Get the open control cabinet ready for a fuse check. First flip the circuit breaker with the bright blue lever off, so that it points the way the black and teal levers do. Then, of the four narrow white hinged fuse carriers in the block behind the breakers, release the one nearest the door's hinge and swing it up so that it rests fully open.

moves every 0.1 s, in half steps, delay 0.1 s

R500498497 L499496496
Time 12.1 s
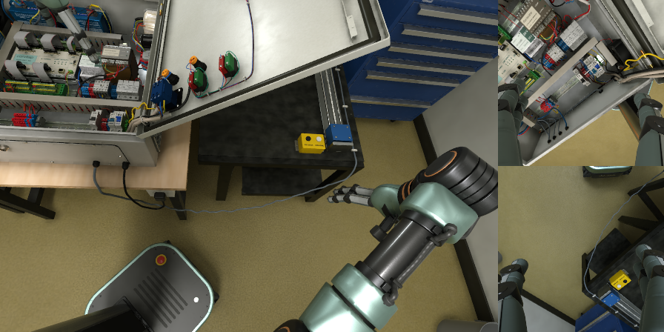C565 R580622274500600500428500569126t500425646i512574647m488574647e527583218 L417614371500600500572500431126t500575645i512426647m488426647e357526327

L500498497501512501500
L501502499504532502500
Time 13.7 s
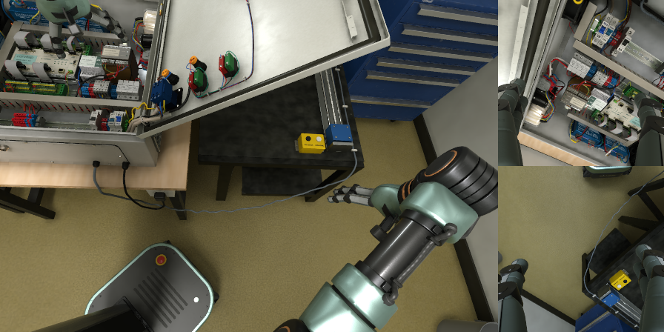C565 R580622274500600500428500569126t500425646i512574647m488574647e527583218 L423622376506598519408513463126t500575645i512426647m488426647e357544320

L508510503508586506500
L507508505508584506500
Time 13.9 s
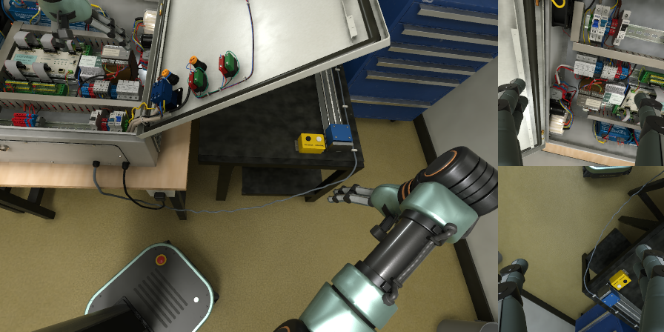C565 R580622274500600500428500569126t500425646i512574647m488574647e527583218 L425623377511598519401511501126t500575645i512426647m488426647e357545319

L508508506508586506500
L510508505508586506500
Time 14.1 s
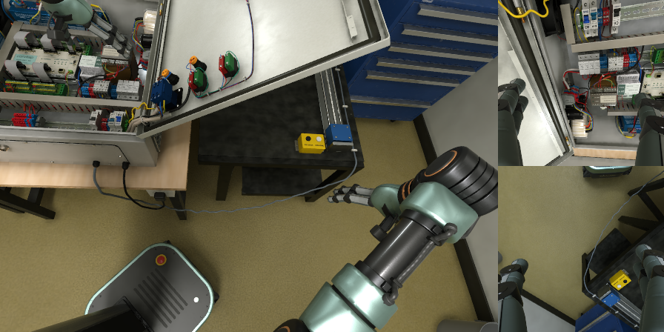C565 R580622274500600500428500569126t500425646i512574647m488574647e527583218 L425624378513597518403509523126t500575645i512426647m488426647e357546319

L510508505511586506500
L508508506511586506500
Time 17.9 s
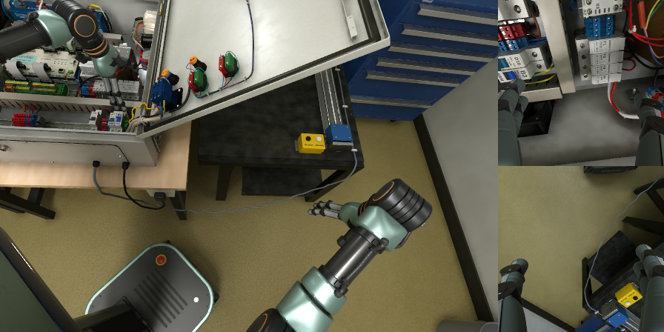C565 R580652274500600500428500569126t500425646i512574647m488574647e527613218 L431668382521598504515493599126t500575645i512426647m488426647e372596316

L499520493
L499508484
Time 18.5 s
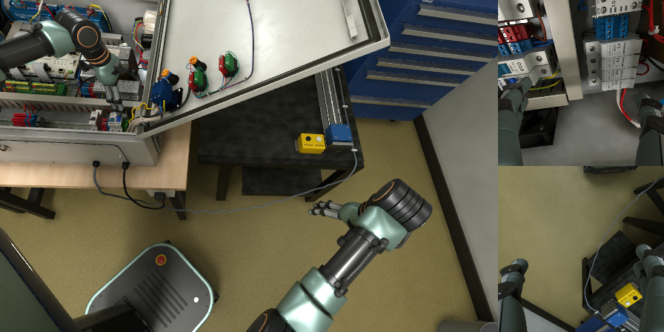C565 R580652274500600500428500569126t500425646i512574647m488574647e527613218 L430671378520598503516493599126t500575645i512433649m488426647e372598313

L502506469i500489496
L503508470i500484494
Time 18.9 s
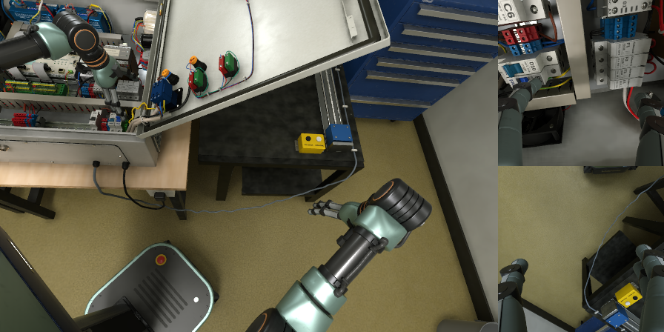C565 R580652274500600500428500569126t500425646i512574647m488574647e527613218 L430671375520598503517493598122t500575646i512445651m488426647e369597312

L504506478i500467489
L505506479i500463486
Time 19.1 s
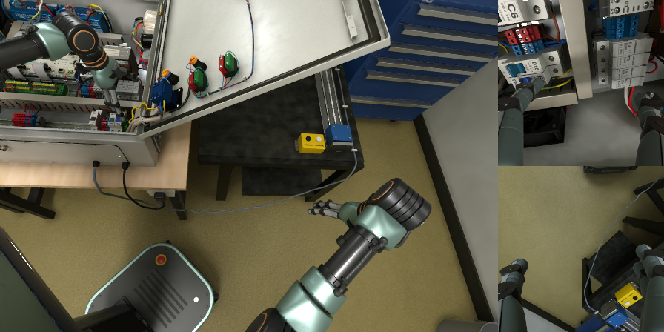C565 R580652274500600500428500569126t500425646i512574647m488574647e527613218 L430671375520598504517493598122t500575646i512446652m488426647e369597312

L505504479i500459484
L505502476i500456481
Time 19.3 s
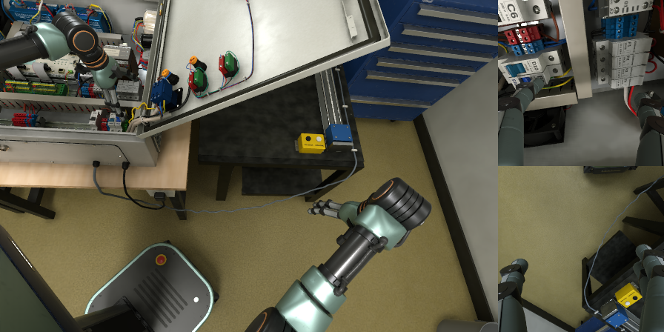C565 R580652274500600500428500569126t500425646i512574647m488574647e527613218 L430670375520598504517492598122t500575646i512445652m488426647e368596312

Li500454478
Li500463478
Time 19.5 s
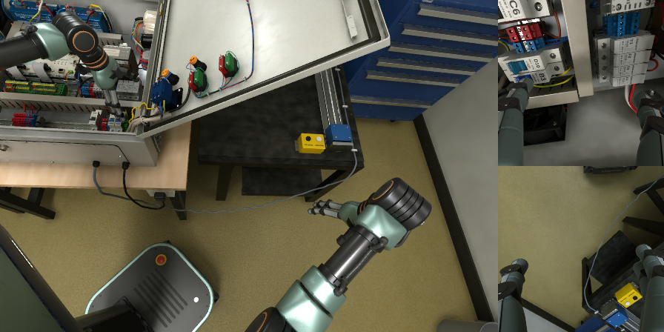C565 R580652274500600500428500569126t500425646i512574647m488574647e527613218 L431670374520598504517492598126t500575646i512434651m488426647e368596312

Li500462476
R500498494 Li500461475
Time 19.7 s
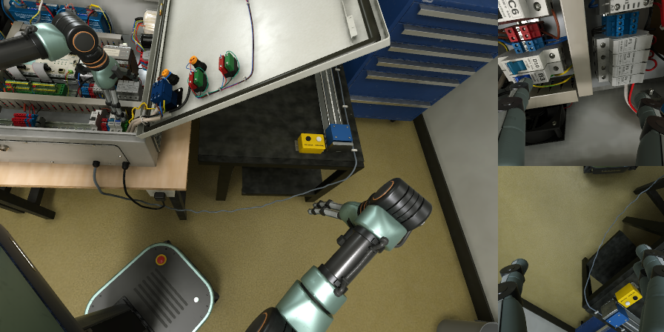C565 R580652274500600500428500569126t500425646i512574647m488574647e527613218 L431670375520598504517492598126t500575645i512433651m488426647e368596312

Li500461474
L500502479496496498500i500462474
L499490484487496498500i500464476
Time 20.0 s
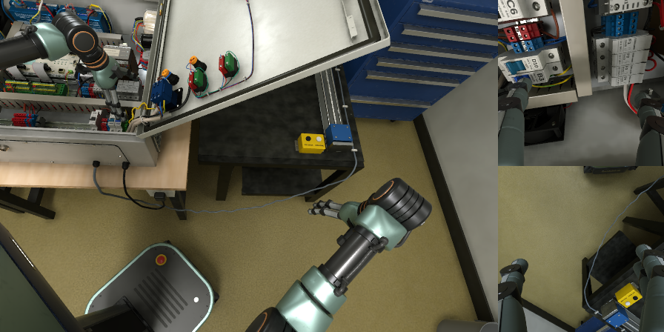C565 R580652274500600500428500569126t500425646i512574647m488574647e527613218 L431670375520598505517492598126t500575645i512432650m488426647e368596312

L497480494477494499500i500465476
L498474521473494500500i500496496
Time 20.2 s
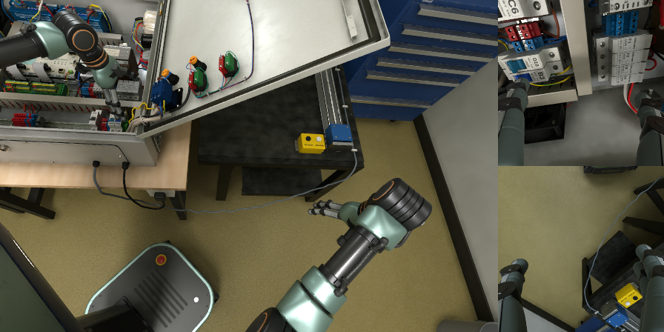C565 R580652274500600500428500569126t500425646i512574647m488574647e527613218 L430669373521598499516498599126t500575645i512407637m488426647e370596314

L497476541470496500500i500518510
L496492549467496500500i500521511
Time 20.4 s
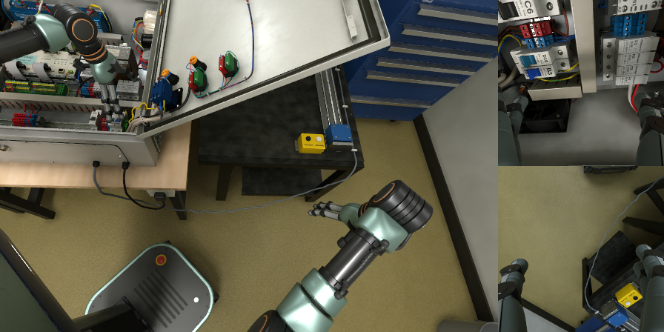C565 R580652273500600500428500569126t500425646i512574647m488574647e527613218 L430667375520598493514505599126t500575645i512404635m488426647e372596316

L496508547469496501500
L500520530479498500500i500506501
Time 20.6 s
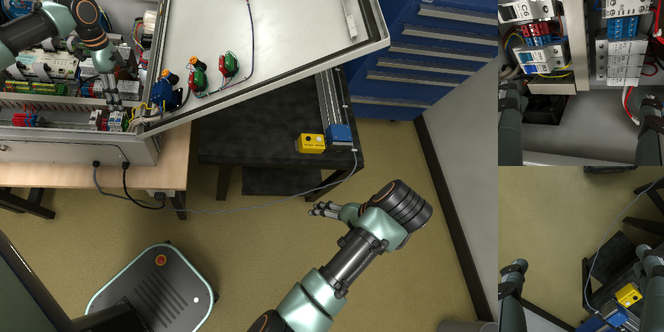C565 R580652274500600500428500569126t500425646i512574647m488574647e527612218 L430666381521595478513519597126t500575645i512423647m488426647e387598324

L501528507490500501500
L497530494
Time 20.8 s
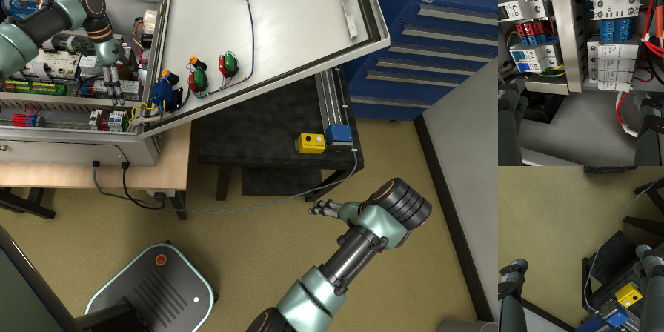C565 R580652274500600500428500569126t500425646i512574647m488574647e527613218 L430669384521593472512526596126t500575646i512426646m488426647e393598326

L496526490
L498516489
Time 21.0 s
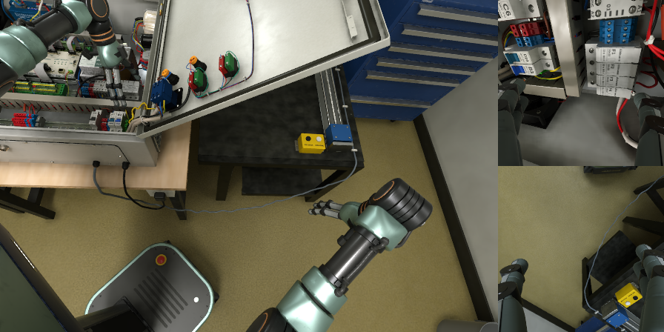C565 R580652274500600500428500569126t500425646i512574647m488574647e527613218 L430672383521593471512527596126t500575646i512426646m488426647e394599326

L501508486
R500500500 L502498485
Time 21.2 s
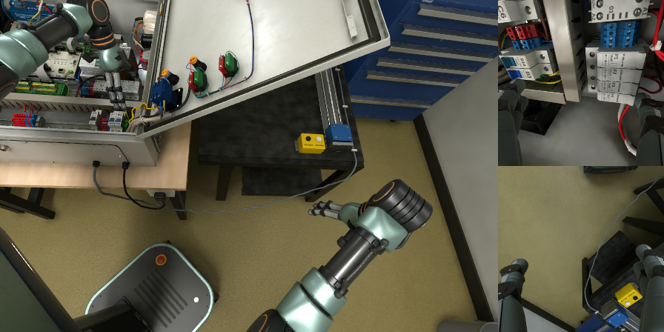C565 R580652274500600500428500569126t500425646i512574647m488574647e527613218 L429674383521593471512527596126t500575646i512426646m488426647e394599326

L499492482
L501488483
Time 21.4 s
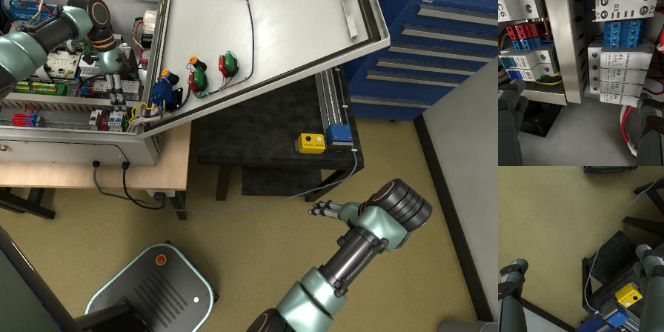C565 R580652274500600500428500569126t500425646i512574647m488574647e527613218 L430674382521594472512526596126t500577645i512426646m488426647e393600324

L501482486t500495502
L501476486t500493503
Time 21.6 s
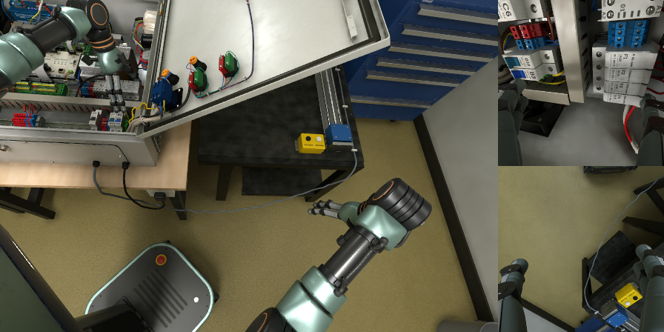C565 R580652274500600500428500569126t500425646i512574647m488574647e527613218 L430673380521594472512526596126t500580643i512426646m488426647e390600323

L498476483t500493503
L498476480t500493503
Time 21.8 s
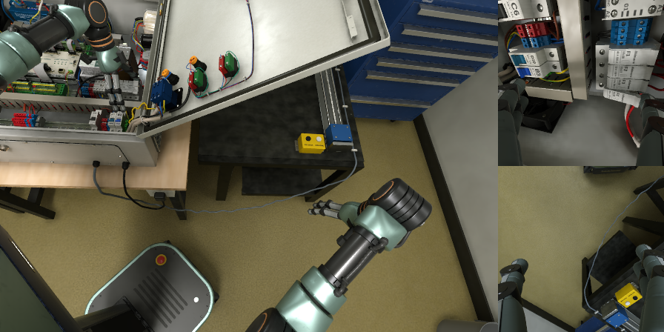C565 R580652274500600500428500569126t500425646i512574647m488574647e527613218 L430671380521594472512526596126t500578644i512426646m488426647e389600323

L500476479
L500480476t500496502
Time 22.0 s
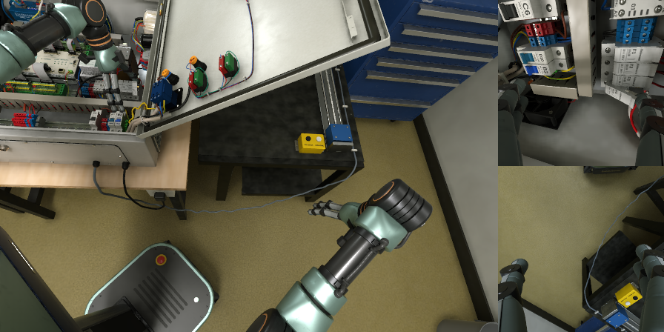C565 R580652274500600500428500569126t500425646i512574647m488574647e527613218 L430668378521594472512526596126t500575646i512426646m488426647e385599322

L501484475
R500498497 L500488479
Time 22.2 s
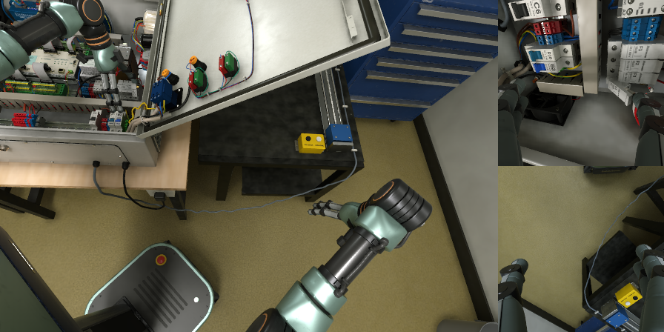C565 R580652274500600500428500569126t500425646i512574647m488574647e527613218 L430667375521594472512526596126t500574646i512426646m488426647e382598321

L501492486
L500486494
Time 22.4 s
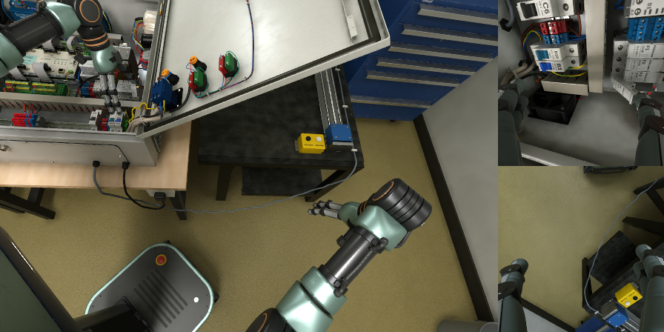C565 R580652274500600500428500569126t500425646i512574647m488574647e527613218 L430666374521594472512526596126t500577645i512426646m488426647e381598320

L500476506t500493502
L500476508
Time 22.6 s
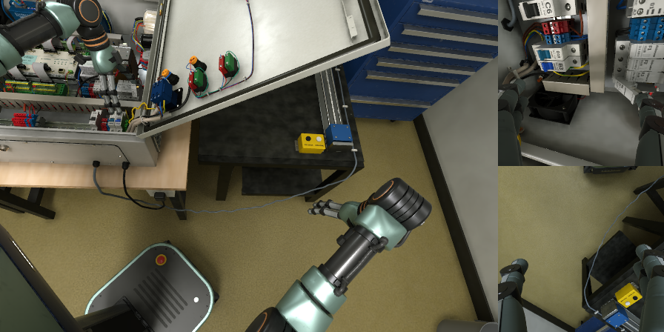C565 R580652274500600500428500569126t500425646i512574647m488574647e527613218 L430665374521594472512526596126t500577645i512426646m488426647e380598320

Lt500498500
Lt500503499
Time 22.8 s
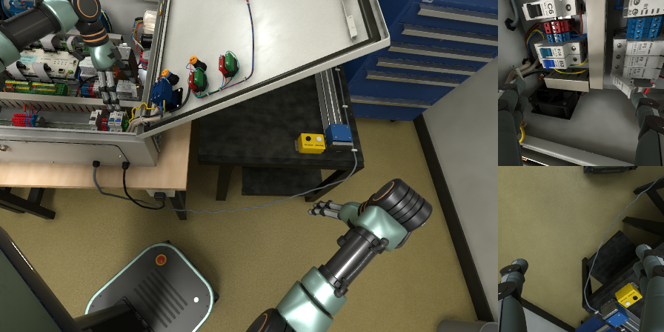C565 R580652274500600500428500569126t500425646i512574647m488574647e527613218 L430663375521594472512526596126t500571647i512426646m488426647e381597321

Lt500504499
hold
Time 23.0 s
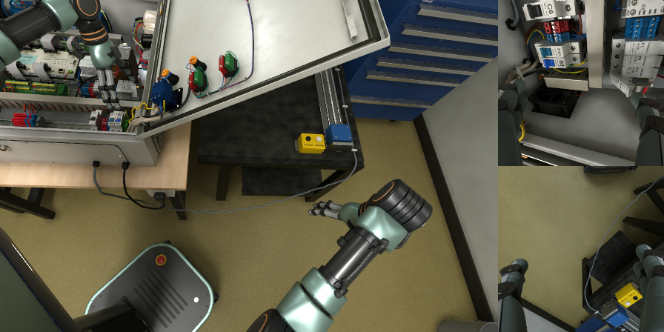C565 R580652274500600500428500569126t500425646i512574647m488574647e527613218 L430663375521594472512526596126t500572646i512426646m488426647e381597322

hold
hold
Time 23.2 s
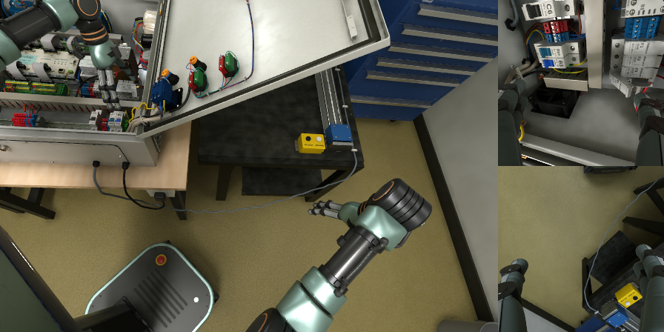C565 R580652274500600500428500569126t500425646i512574647m488574647e527613218 L430663375521594472512526596126t500575646i512426646m488426647e381597322

L500494494
hold
hold
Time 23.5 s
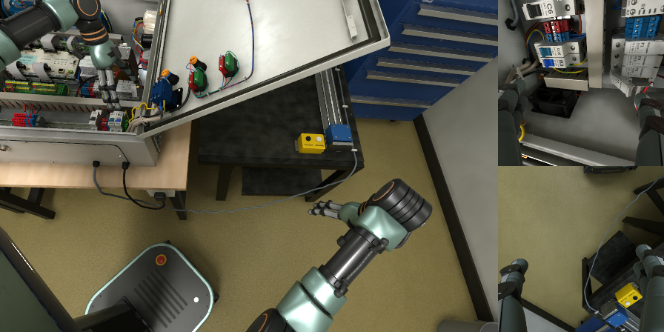C565 R580652274500600500428500569126t500425646i512574647m488574647e527613218 L430662375521594472512526596126t500575646i512426646m488426647e381597322

hold
L497474497
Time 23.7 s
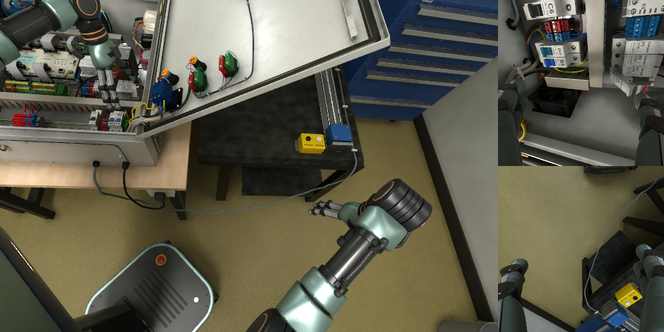C565 R580652274500600500428500569126t500425646i512574647m488574647e527613218 L430662375521594472512526596126t500575646i512426646m488426647e381597321

L494450497
L490424498
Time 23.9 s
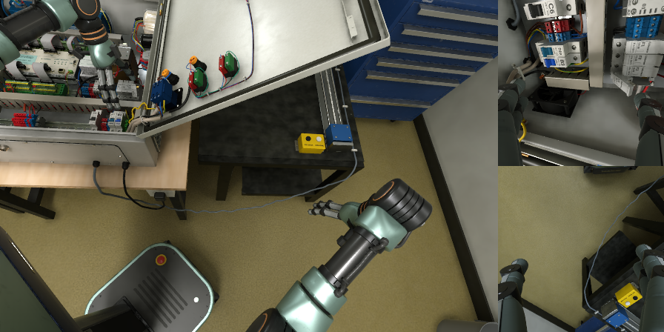C565 R580652274500600500428500569126t500425646i512574647m488574647e527613218 L430659375521594472512526596126t500575646i512426646m488426647e378594322

L489412497
L487402498
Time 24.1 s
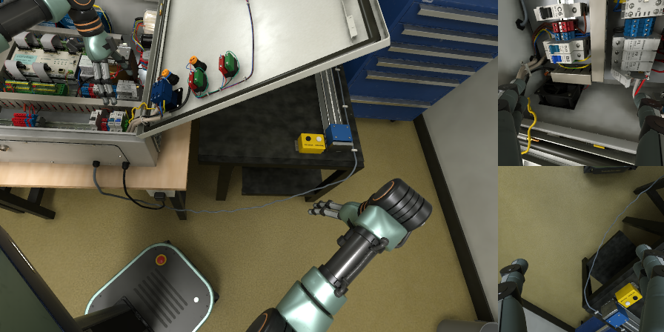C565 R580652274500600500428500569126t500425646i512574647m488574647e527613218 L429651375521594472512526596126t500575646i512426646m488426647e373589324

L487408498
L490418498
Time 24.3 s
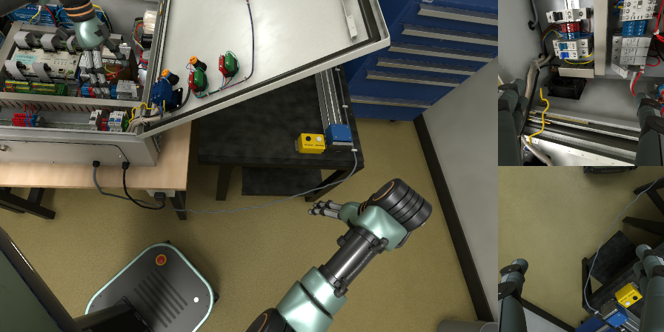C565 R580652274500600500428500569126t500425646i512574647m488574647e527613218 L427642375521594472512526596126t500575646i512426646m488426647e369582326

L493438495
L496464496
